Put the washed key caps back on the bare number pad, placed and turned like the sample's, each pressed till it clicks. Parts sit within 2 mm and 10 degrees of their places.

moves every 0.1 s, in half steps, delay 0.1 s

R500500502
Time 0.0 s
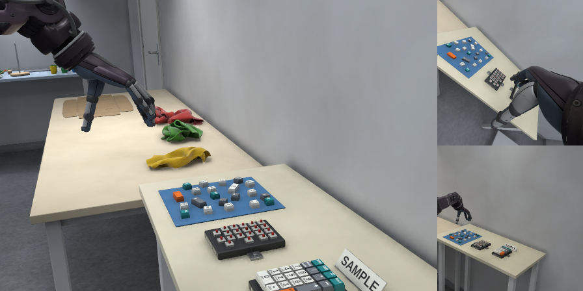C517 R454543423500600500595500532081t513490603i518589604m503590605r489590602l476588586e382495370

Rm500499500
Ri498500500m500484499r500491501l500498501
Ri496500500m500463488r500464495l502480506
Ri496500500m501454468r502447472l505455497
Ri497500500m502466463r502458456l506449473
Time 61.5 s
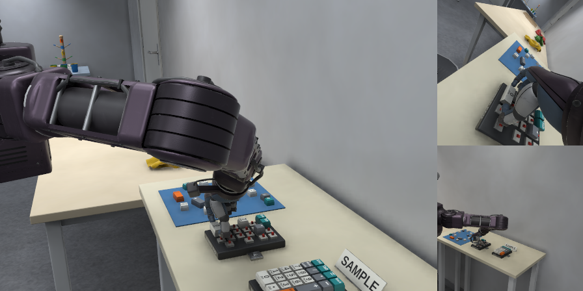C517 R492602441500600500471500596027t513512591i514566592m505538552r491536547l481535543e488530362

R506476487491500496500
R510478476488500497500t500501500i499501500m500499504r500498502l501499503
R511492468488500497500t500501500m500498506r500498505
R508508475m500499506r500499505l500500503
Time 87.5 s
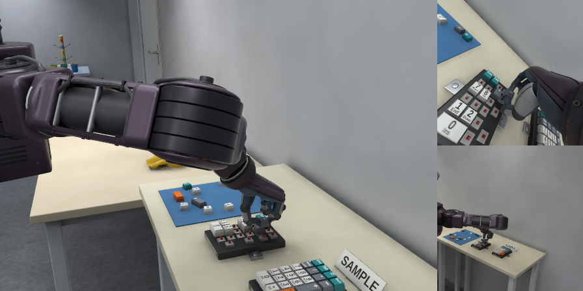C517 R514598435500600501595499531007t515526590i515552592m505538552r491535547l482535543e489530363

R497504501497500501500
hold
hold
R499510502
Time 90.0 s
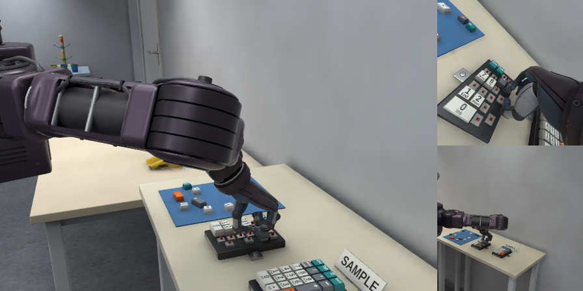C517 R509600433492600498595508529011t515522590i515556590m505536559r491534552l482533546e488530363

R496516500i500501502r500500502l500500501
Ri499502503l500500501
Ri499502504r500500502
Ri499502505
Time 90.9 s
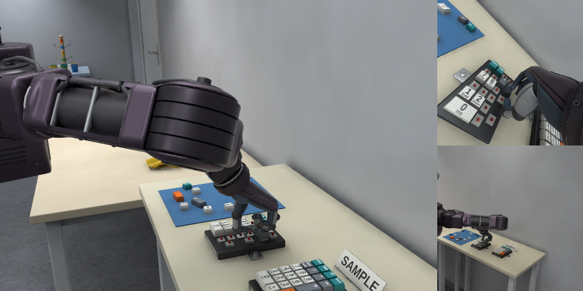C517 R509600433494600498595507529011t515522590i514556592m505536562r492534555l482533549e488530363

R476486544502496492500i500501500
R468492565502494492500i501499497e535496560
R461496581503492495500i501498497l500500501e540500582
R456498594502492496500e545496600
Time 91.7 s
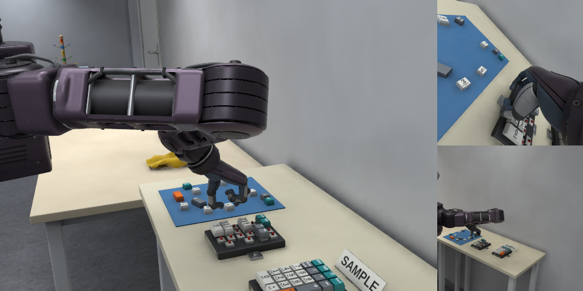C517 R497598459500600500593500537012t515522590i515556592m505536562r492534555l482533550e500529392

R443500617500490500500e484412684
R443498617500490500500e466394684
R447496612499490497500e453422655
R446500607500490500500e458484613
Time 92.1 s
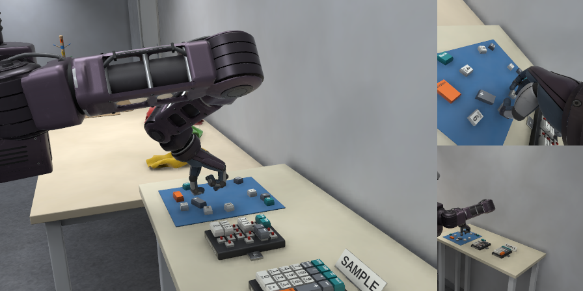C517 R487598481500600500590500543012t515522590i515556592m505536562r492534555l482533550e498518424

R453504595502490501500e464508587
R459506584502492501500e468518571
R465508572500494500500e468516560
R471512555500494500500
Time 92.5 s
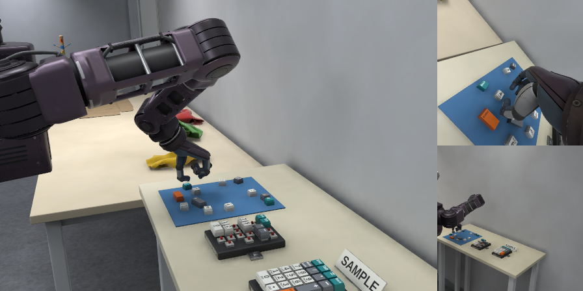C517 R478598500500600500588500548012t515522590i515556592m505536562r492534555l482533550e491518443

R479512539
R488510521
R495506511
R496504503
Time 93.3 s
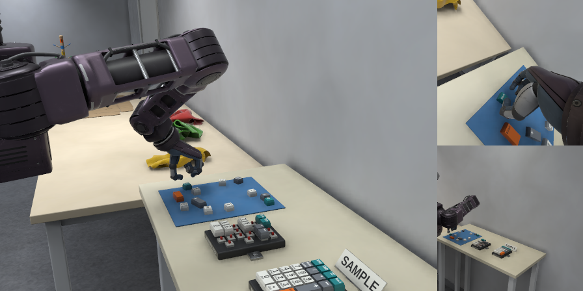C517 R473601509500600500586500551012t515522590i515556592m505536562r492534555l482533550e486521450

hold
R498510499
R498522499
R498528499
R499524502
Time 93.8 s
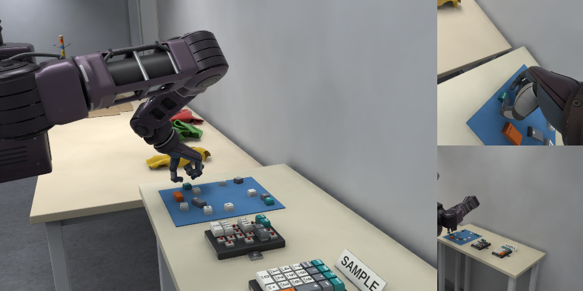C517 R473603509500600500586500551012t515522590i515556592m505536562r492534555l482533550e486523450

R497516501
R497510501t500504500i500494499
hold
Ri501495500
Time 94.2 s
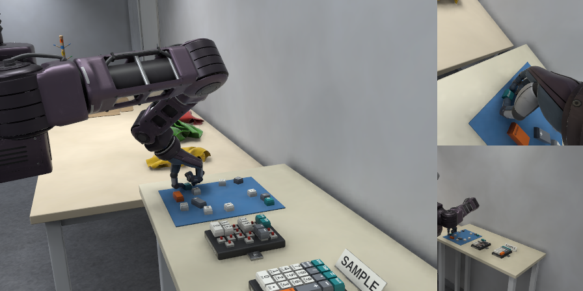C517 R473607509500600500586500551010t515523590i515555592m505536562r492534555l482533550e486526451

Rt500498500i500499500
Rt500501499i500498499r500500499l500500499
Rt501504498i501495497m500500498r500500497l500500498
Rt500506498i501494497m500500497l501500498
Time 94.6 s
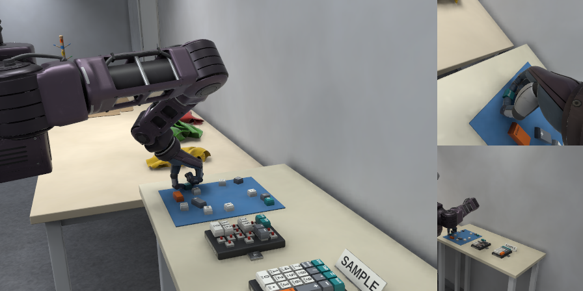C517 R473607509500600500586500551008t514524590i515552592m505536562r492534555l482533550e486526451

R498496499l501501498
R498490499t500507498i501493498m500500497r500500498l501501498
R497466501r500500498e498470499
R499446497t501507497i501493497m500500497r500500498l500500498
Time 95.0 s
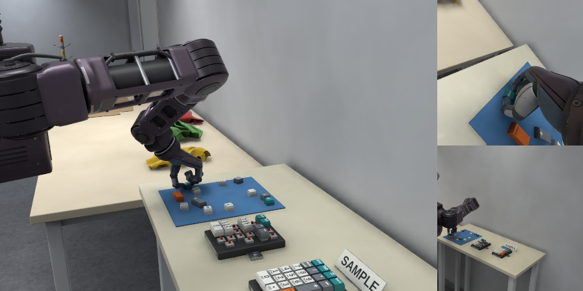C517 R473607509500600500586500551006t514525590i515551592m506536559r492534552l483533547e486526451

R507444486500510500500r500500498l500500498
R518458469500522500500
R530478448500538500500m500500498r500500498l500500498e508466479
R540490433500548500500e505464480
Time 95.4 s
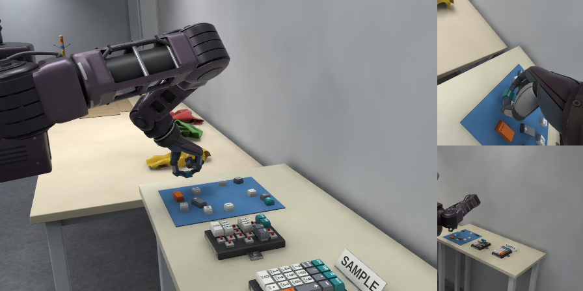C517 R475598506500600500589500545006t515525591i515551592m506536556r492534550l482534545e487518448

R549498417498560499500e503458481
R554500408498566499500m500501499r500501499l500501499e506464474
R561500398498572499500e510466467
R564500391500576500500e518478453
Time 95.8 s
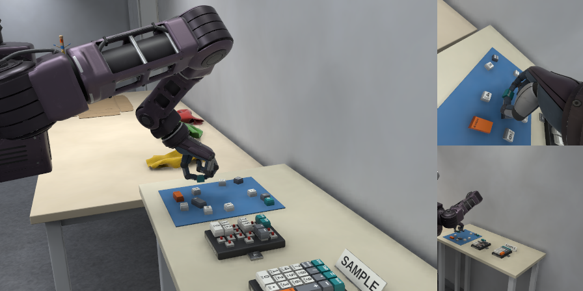C517 R484597492500600500600500510006t515525591i515551592m506537554r492534548l482534543e489511444

R568498388498580499500e521482448
R567500386498582499500m500501499r500501499l500501500e516476450
R566498388498582499500e506466456
R565498389500580500500e510476447
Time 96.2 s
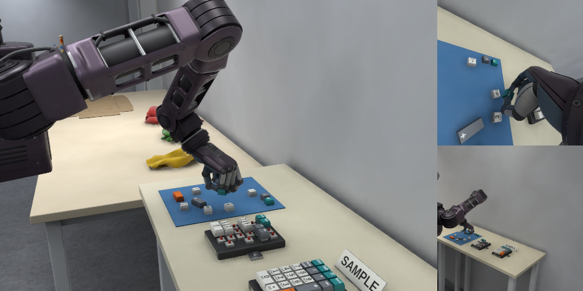C517 R497597470500600500591500459007t515525591i515551592m506538553r492535548l482535543e492507434

R563498395500576500500e517494437
R560500400498572499500e522508433
R552502412498564499500e518512440
R544504424498556499500e516516445
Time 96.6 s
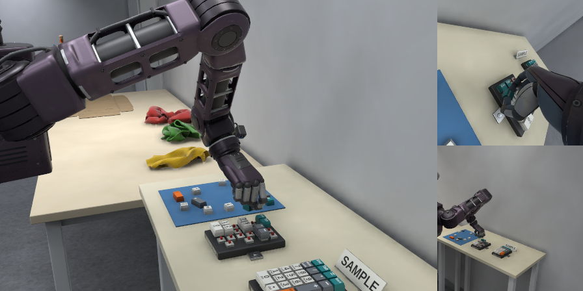C517 R509597450500600501560501420007t515525591i515551592m506538553r492536547l482535543e495504423

R533504441498542499500e513518455
R526506457498530499500
R513506478500518500500
R504506493
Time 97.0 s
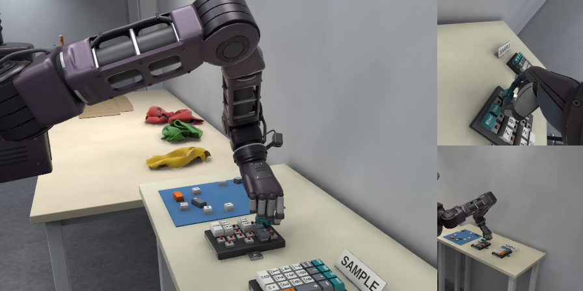C517 R517598437500600500532500405007t515525591i515551592m506538553r492536547l482535543e497507413

hold
hold
hold
hold
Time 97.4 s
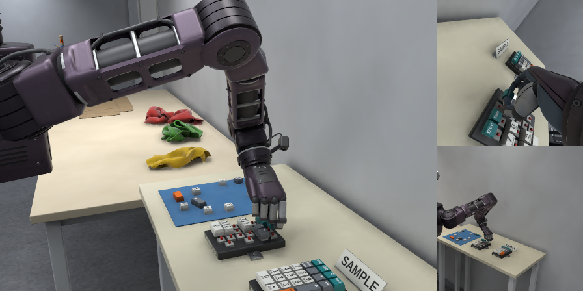C517 R518598436500600500529500404007t515525591i515551592m506538553r492536547l482535543e498508413

R498508499500496500500t500506498i501494497
R498514499t500505498i501495497
R497516501500496500500t500504498m500499501
R497512501t500503499i501496498r500500501l500499501
Rm500499502
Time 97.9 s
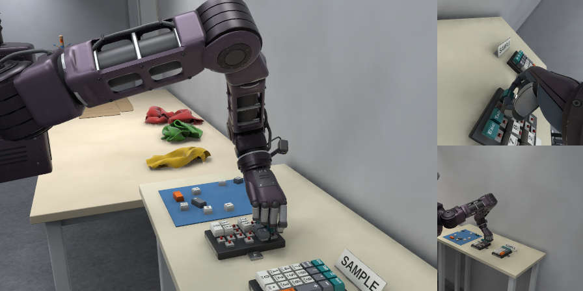C517 R518601436500600500531500405007t515525591i515551592m506538553r492536547l482535543e498510413

Rt500502499i500497499m500500501
Rt500501500i500499500m500501500l500501500
Rt500499500i500501500m500500499r500500499l500501499
Rt500497500i500503500m500500499
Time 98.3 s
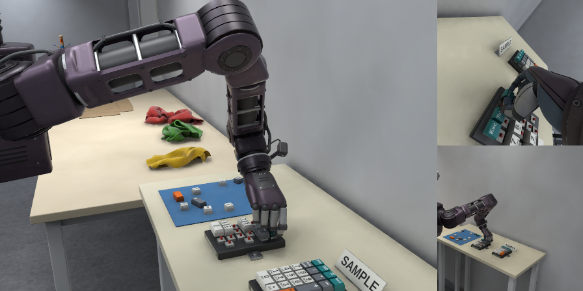C517 R518602436500600500531500405007t515525591i515551592m506537554r492536548l481535544e498510413

Rt500496501i500504500
Rt500497500
hold
Rt500498499
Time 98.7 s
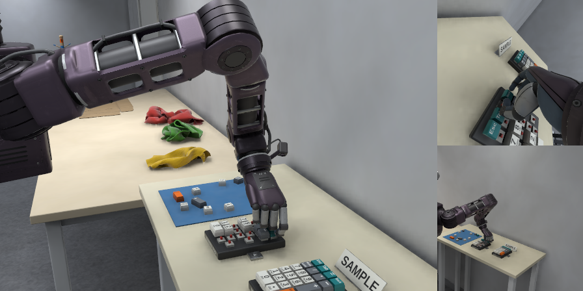C517 R518602436500600500531500405012t515522591i515555592m506537553r492536547l481535543e498510413

R498498504
R496490507504500502500
R492484512508500502500
R486486520512500503500t500502500i500501499m500499503r500500501l500500501
R482496527512500503500m500500505r500499503l501498503
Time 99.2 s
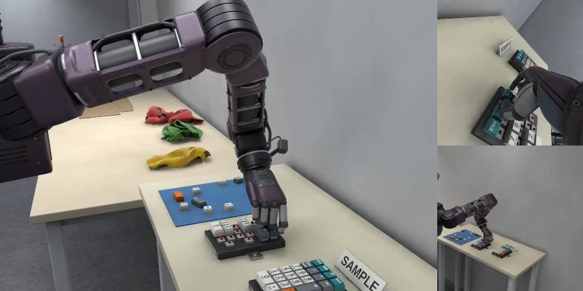C517 R517600437499600503531503405014t514520590i515555592m506537553r492536547l481535543e498509412

R487508522m500499506r500497504l501499503
R492516512i499500500m500500505r500499505l501498504
R497516501m500500504l500500503
R498518499i499502502r500500503
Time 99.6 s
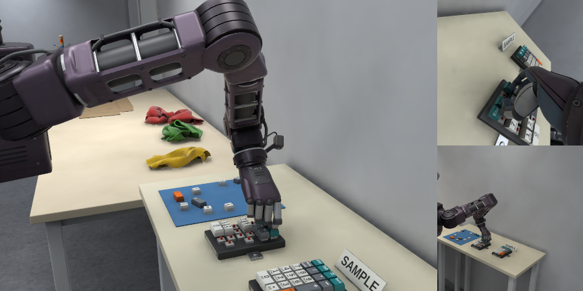C517 R515600441498600508531508405011t514522590i515555590m506536560r492534551l482534546e498510413

Rl500500501
Ri499504504
Rt500500501i499504505l500499501
Ri499505506
hold
R499508502i498506506
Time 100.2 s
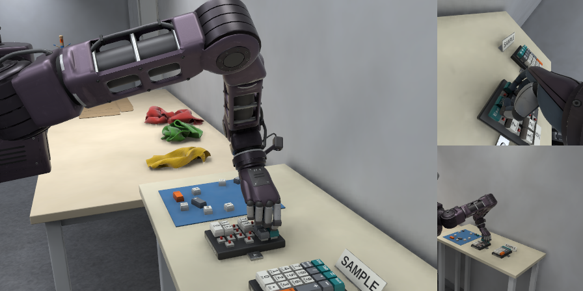C517 R515601441499600507531507405010t514523590i515554589m506537562r492533554l482533549e498510413

R499494502497500501500i498507506
R490486515494498499500
R479484539492496498500e487482554
R462486568492494498500e477478589
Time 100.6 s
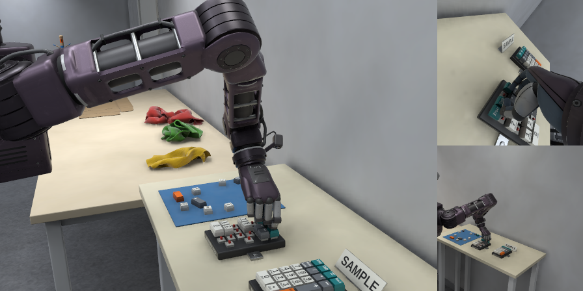C517 R515599442499600505532506405013t514522591i514558594m506537562r492533554l482533549e498509414

R451492592492492498500i501498498r500500501e464480614
R445500604495490497500i501496497l501500501e462498615
R445506609496490498500i501496497
R451510596500492500500
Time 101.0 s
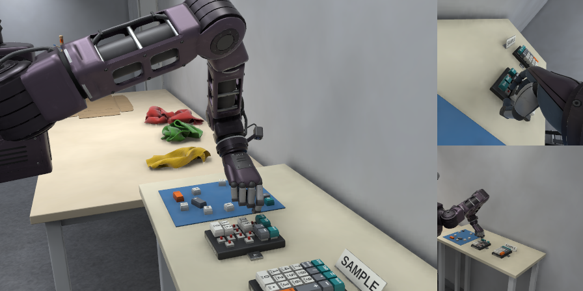C517 R507598457500600500536500407013t515522591i514558593m506537562r492533555l482533549e492506434

R459512580500492500500
R468512556
R481510535
R489506517
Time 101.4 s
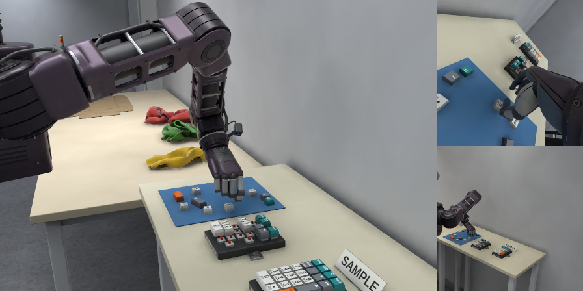C517 R499600473500600499541499409012t515522591i514556592m506537562r492533555l483533550e487511447

hold
R497502501
hold
R498500499500498500500
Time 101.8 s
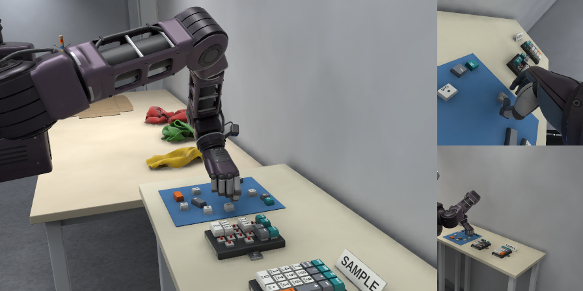C517 R498601475500600500541500409012t515522591i514556592m506537562r492533555l483533550e486513448

hold
hold
R497510501
R497522501
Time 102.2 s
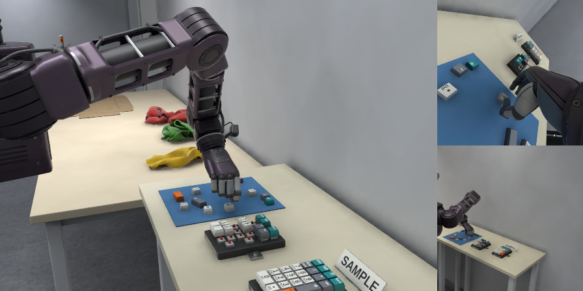C517 R498601475500600500542500409012t515522591i514556592m506537562r492533555l483533550e486513448

R497528501
R498524499
R498516499
R497510501t500504500i501495500
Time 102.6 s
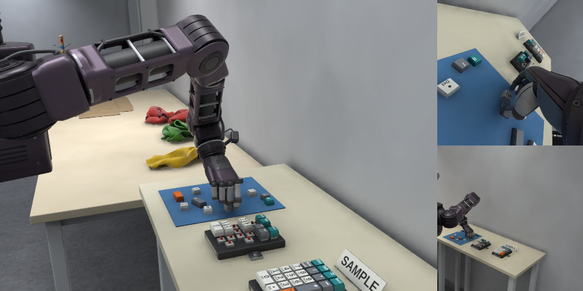C517 R498606475500600500542500409012t515522591i514556592m506537562r492533555l483533550e486516449

R497504501
Ri500495500
Rt500499499i500499499
Rt500501498i500497498l500500499
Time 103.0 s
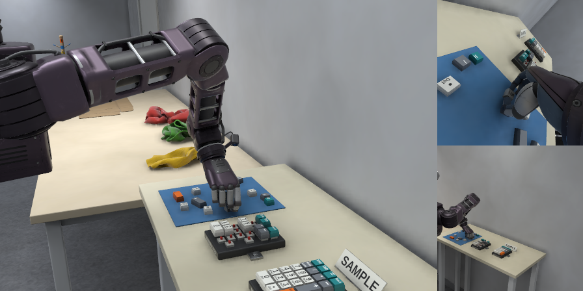C517 R498607475500600500542500409007t515525591i515552592m506537562r492533555l483533550e486517449

Rt500504497i501495497m500500498r500500498l500500498
Rt500506497i501494497m500500497
R497496501r500500497l500500498
R497490501t501506498i501493497m500500497l501500498
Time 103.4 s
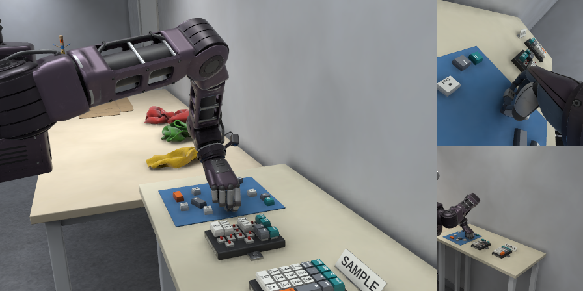C517 R498607475500600500542500409007t514525590i515551591m506537560r492533554l482533548e486517449

R498466499r500500498e495468496
R498446499500498500500m500500497r500500498l500500498
R498444495500486500500r499500498l500500498
R498458490500472500500
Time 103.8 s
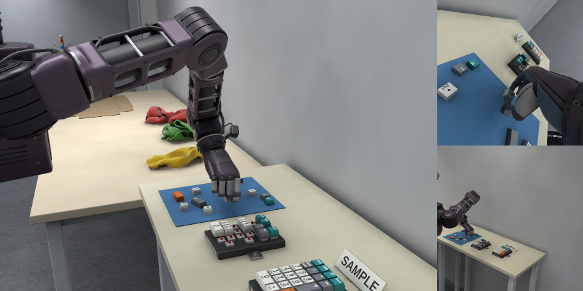C517 R498601475500600500543500410007t515525590i515551591m506537556r492533551l483533546e486513449

R500476482500456500500m500500498r500500498l500501498
R502490479500442500500
R501498471500430500500
R501500467500418500500m500501498r500501499l500501499e523482444
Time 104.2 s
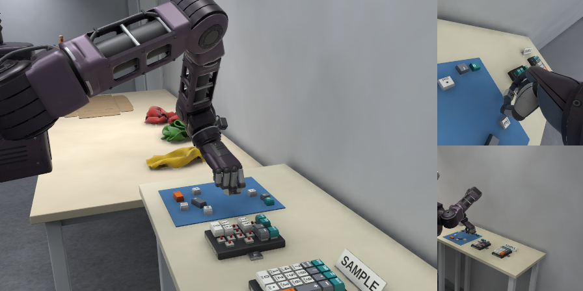C517 R499597472500600500569500428007t515525590i515551591m506537554r492533549l482534544e486505444

R501498465500410500500e537496420
R502500463500402500500e540500404
R503500462500396500500e544514377
R501500461500394500500r499501499e547538345
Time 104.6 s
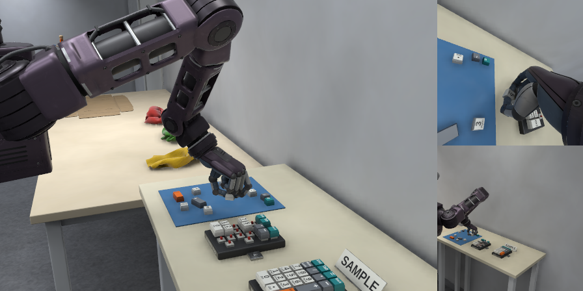C517 R499597465500600500598500481007t515525590i515551591m506538553r492534548l482535543e492503431

R500498458502390501500e538560309
R503498457503390499500e514570293
R503498457503390499500e486570297
R505500458501390498500e465560325
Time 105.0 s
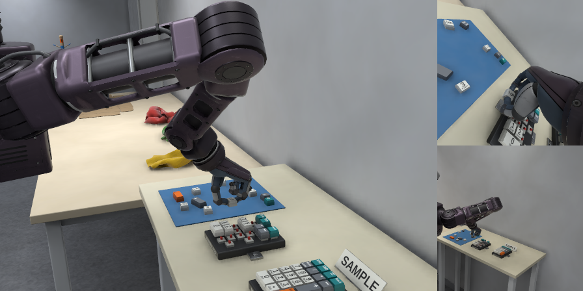C517 R500597457499600500586501550007t515525590i515551591m506538552r491535547l482535543e499511397

R506500461500396500500e458536366
R504500464500404500500e465504421
R502498472502418501500e478478463
R503498479503434499500e488476488
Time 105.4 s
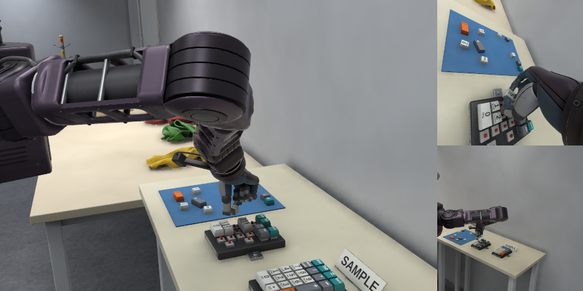C517 R500597449499600499536501593007t515525590i515551591m506538552r491535547l482535543e492519371

R506498483501448498500e493492488
R504502482499448497500e493522479
R501502480500444500500e492548471
R498504481502442501500e491558473
